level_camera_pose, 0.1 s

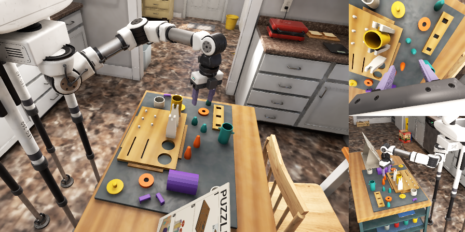R 144 486 664, -1 100 -1, 90 1 43, 62. Base. Camera 672, 4 66 75, 100 -7 0
R536621416499600499590501543062 B500500500

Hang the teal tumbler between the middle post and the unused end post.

R547625411500600500579500562062
